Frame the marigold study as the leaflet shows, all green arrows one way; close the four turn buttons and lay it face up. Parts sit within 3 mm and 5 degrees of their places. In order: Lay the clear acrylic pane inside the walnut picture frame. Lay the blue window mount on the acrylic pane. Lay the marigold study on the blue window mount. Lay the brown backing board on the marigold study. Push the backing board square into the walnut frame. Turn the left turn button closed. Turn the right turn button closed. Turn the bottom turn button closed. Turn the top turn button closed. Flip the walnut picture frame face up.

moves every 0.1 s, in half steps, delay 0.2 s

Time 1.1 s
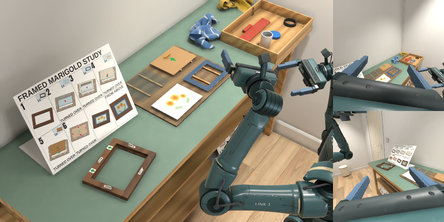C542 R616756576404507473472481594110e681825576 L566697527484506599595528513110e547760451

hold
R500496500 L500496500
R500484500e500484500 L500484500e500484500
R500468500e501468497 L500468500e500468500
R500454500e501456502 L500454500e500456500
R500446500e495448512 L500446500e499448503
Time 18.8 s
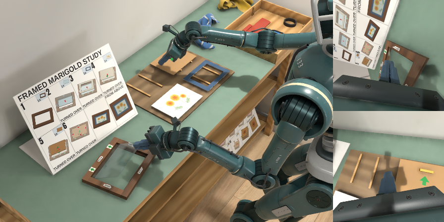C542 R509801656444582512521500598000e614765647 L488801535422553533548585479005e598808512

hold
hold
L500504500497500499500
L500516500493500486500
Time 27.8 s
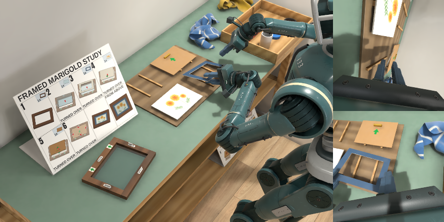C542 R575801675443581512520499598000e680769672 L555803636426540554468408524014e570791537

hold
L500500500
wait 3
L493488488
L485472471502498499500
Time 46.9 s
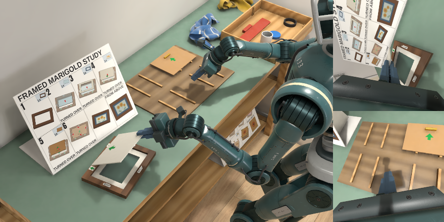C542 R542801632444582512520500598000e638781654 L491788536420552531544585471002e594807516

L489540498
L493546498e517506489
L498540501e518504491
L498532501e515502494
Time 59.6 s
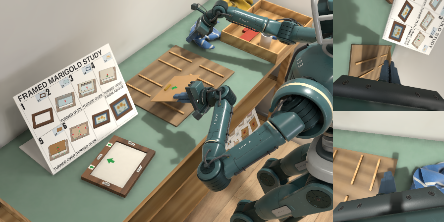C542 R539801700444582512520499598000e640766667 L521784579426547548459412522003e550774482

L433502389499494496500
L434502392499494496500
L431502391500494496500
L431502391500496496500
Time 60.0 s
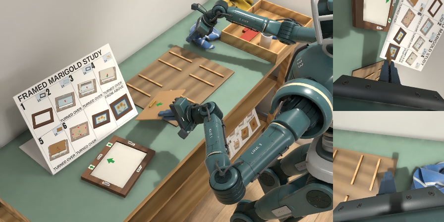C542 R539801700444582512520499598000e640766667 L507785555426549546455413521003e556756457

L431500389499496496500
L433502389499496496500
L432504393500494496500
L434508399
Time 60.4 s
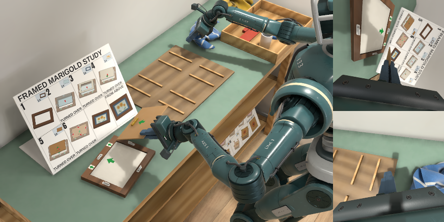C542 R539801700444582512520499598000e640766667 L492785531426552543452415520003e565737444

L440508409499498498500
L455506431
L469504456
L483504478
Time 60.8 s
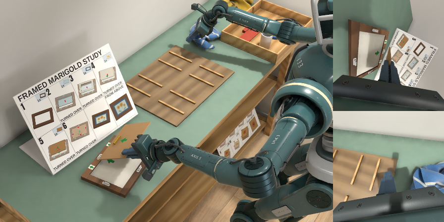C542 R539801700444582512520499598000e640766667 L479786511426553542449416518003e569727441

L492502490
hold
hold
hold
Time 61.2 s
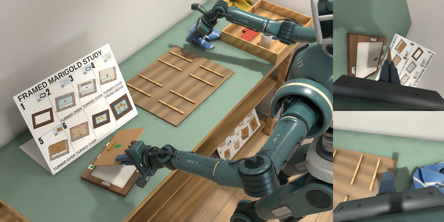C542 R539801700444582512520499598000e640766667 L476787506426553541450416519003e569726441

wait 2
L499520503503498501500
L496540506503498503500
L496544506
L497536503
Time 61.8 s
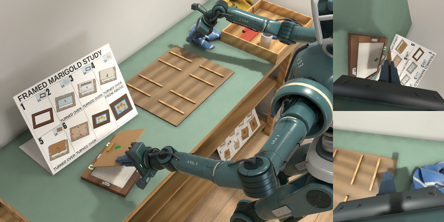C542 R540801700444582512520499598000e640766667 L476790507426553541450415517003e569727441

L498528501
L498522501
L497514497
L496506495
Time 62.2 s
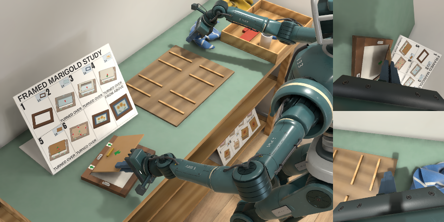C542 R539801700444582512520499598000e640766667 L475797508425552541450415517003e567733442

L495500491
L492498490
L495498493498500501500
L497500499496500501500
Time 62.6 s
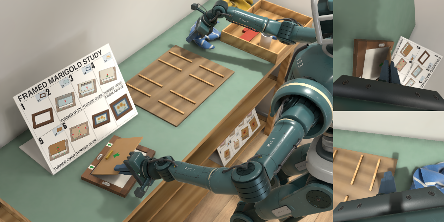C542 R539801700444582512520499598000e640766667 L474799506425552541450415517003e567734443

L499500503493498503500
L500502506493498505500
L498502507495498504500
L495502508496498501500
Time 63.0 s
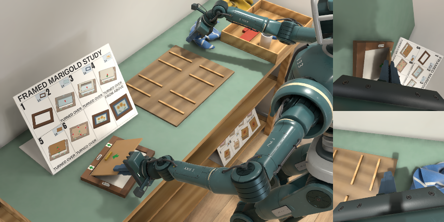C542 R539801700444582512520499598000e640766667 L473799506424552539451415520003e566734443

L494500507
L495500504500500500531
hold
hold
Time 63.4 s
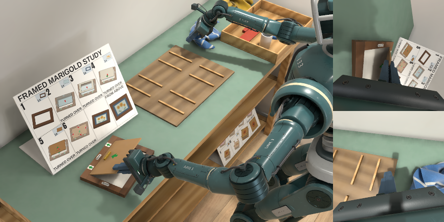C542 R539801700444582512520499598000e640766667 L473799508423552537452415522003e566736443

hold
hold
hold
L499502498499500498500
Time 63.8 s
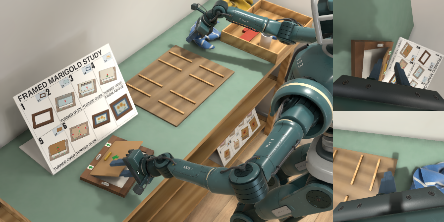C542 R539801700444582512520499598000e640766667 L472799508423552537452415522034e566736444

L499514498494500489500
L499528498490500480500
L500534500488500474500
L504536499484500470500
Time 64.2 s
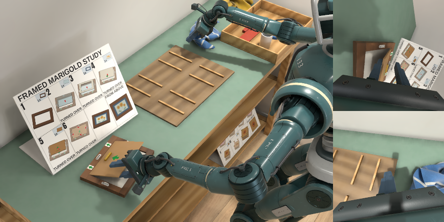C542 R539801700444582512520499598000e640766667 L472801507426557536448418524034e565737444

L506530498484500468500
L510520498485500467500
L512510498488500474500
L513504495
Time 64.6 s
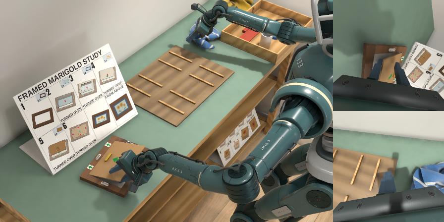C542 R539801700444582512520499598000e640766667 L473808507441575529431434532034e562741447

L515500494499500496500
L520500490
L526490484502500506500
L534470477507500514500
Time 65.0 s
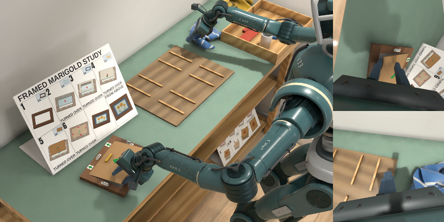C542 R539801700444582512520499598000e640766667 L476809506448581526426442534034e561741448

L536448470510500522500
L534438466512500526500
L526440467511502524500
L517454472511502517500
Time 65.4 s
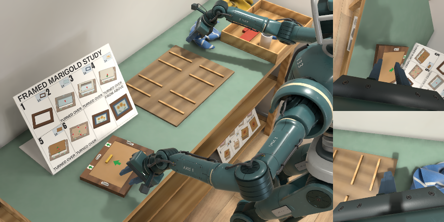C542 R539801700444582512520499598000e640766667 L483801500438573529434432531034e568731442

L507470480506500511500
L503486490
L499496498501500502500
hold
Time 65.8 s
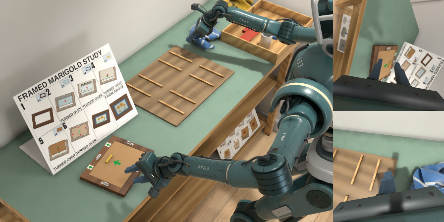C542 R539801700444582512520499598000e640766667 L486792495431564534442423527034e577720438

hold
hold
R499490498500504500500 L513500517500502500516
R500480494499508498500 L527498539503504501500
R502472478497514497500 L546496566504508505500
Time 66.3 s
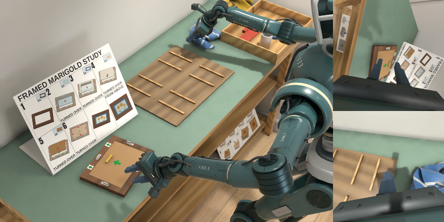C542 R539801700444582512520499598000e640766667 L486792495430563534442423526034e577720438

R502472461496520495500 L561496588507512506500
R501480446498522494500 L567494605507514508500
R501488440498524494500 L566494614508514510500
R502494437496526495500 L562494620508514510500
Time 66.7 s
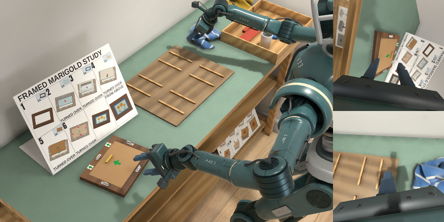C542 R540795695447583516530501595000e640766667 L495791508431560540446420528050e578723437

R500498438496526495500 L556494622508514510500
R500502436499526496500 L557496624508514510500
R501502435499526496500 L563500622508514510500
R501502435499526496500 L567502620508514510500e431562560
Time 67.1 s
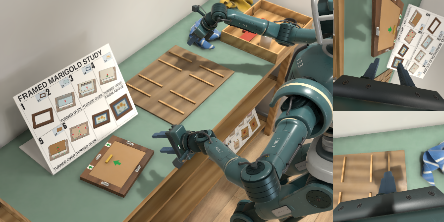C542 R540794682453585524547501588000e637768665 L509790533431553550455415528050e570731441

R501500435499526496500 L568504618510514509500
R502502437499526498500e474492486 L567508616508514510500
R502502437499526498500e473478495 L573516614508514510500
R502502442499524498500e471472498 L576516610509514512500
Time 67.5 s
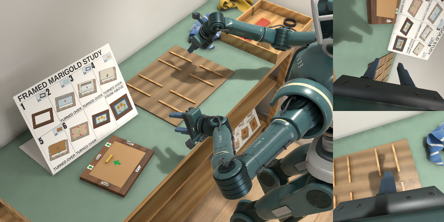C542 R540794668461586532563501578000e632770660 L522790559433544560464410527050e555745454

R500502444499522498500e470474494 L579518607509514512500
R501500457500518500500e476478494 L585518603508512510500
R501500470500510500500e483486494 L590516599508512510500
R501500487500504500500e492494496 L585514594508512510500
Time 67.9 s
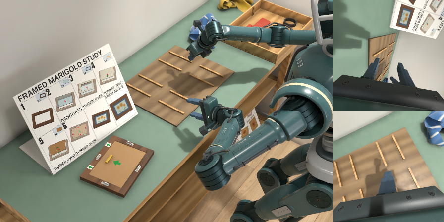C542 R540794656467586538576500565000e626765659 L539794582436535569474407524050e547763475

L573514592508512510500
L552512575505508507500
L531508548503504503500e509520552
L515504524503504501500
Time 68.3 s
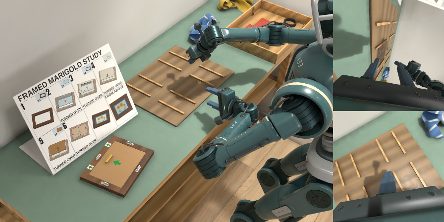C542 R540794652469586540579500561000e624763658 L556797603440527576483404520050e549778498

L505502509501502502500
hold
hold
hold
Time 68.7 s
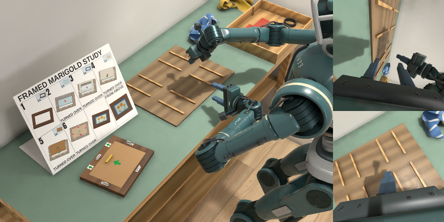C542 R540794652469586540579500561000e624764658 L561798610441524577486403519050e551781505

hold
hold
L497500499
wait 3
B500501501
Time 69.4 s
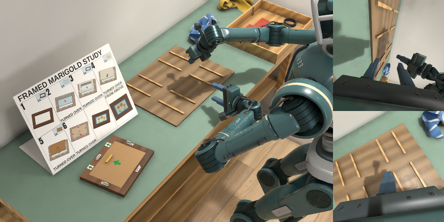C542 R540794652469586540579500561000e624764658 L560798610441524577486403519050e550780505

B500504504
B501509508
R499500498 B502513513
B502518518
B502522522
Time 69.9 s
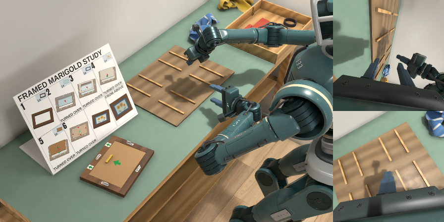C542 R537794648468586539578500562000e622764657 L558798606440524576485403519050e550780503

B503525526
B504528529
B504531532
B504534534
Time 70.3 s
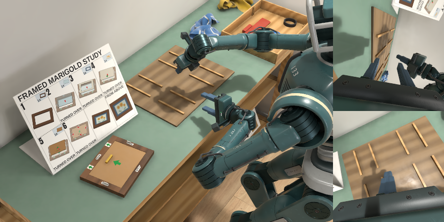C542 R525794632466586537574500568000e610764648 L548798592435524572484403518050e548780489

B504536537
B504537538
B504538539
B504538539
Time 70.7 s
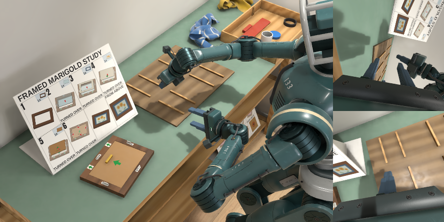C542 R508794607462586533566500575000e592764632 L535798569428524565482403516050e546780468

B504538539
B504538539
B504537538
B504535535
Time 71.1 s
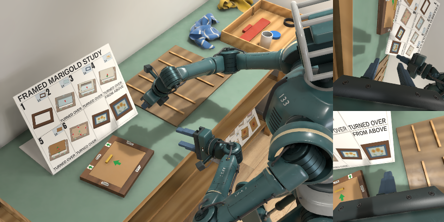C542 R492794576459586529557500582000e573764611 L524798542421524556480403514050e546780443

B504533533
B503530531
B503527528
B503523524
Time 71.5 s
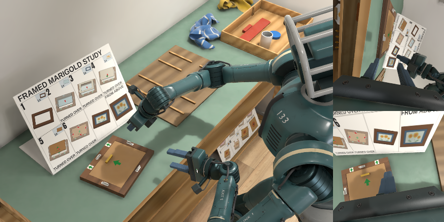C542 R481794547456586524548500588000e557764590 L517798517415524547479403512050e549780420

B503519520
B502515516
B501511511
B501507507
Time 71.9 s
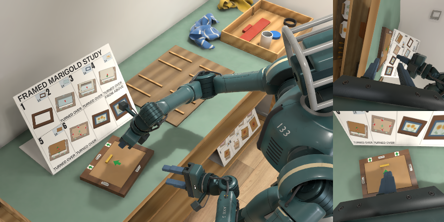C542 R476794528454586521542500591000e548764574 L513798500412524541478403510050e553780404

hold
hold
hold
hold
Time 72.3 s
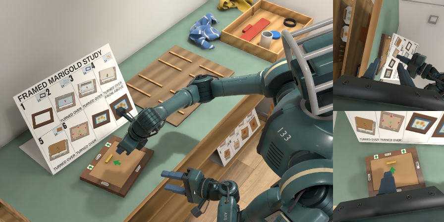C542 R475794523454586520540500591000e546764569 L513798496412524540478403510050e554780399

hold
R489508507e497490506 L500504500502500502494
R477518517500502500500e495482507 L500510502501500504500
R462530525e495488503 L500516502503500506500
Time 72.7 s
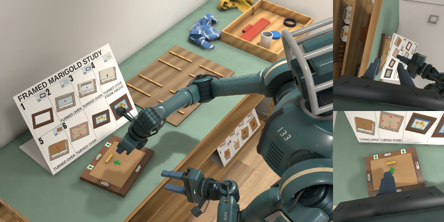C542 R475795523454586520540500592000e546764569 L513798496411524540478403510050e554780399

R453538532500502500500 L500520502505500509500
R451544532500504500500 L498524500505502511500
R455548530 L498524502505502511500
R467544520500502500500 L500524502507500511500
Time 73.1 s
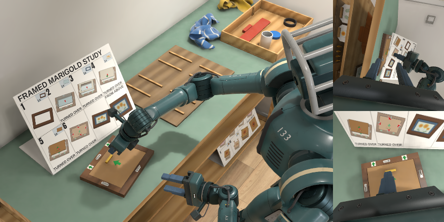C542 R466801529455586521542500591000e545761570 L512802496410518540484402507044e556782400

R480536511 L500524502507500511500
R491528505 L500524500505502511500
R498522500 L500524502505502511500
R509512495 L497524504505500511500
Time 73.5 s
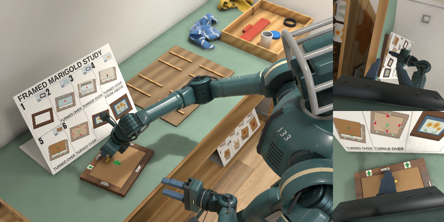C542 R460810533455587522544500590000e544763567 L512807496409509542492400503044e558785400

R522506489 L491526507505500509500
R537502483 L485524508
R550502477 L481520509
R558502474 L481512509
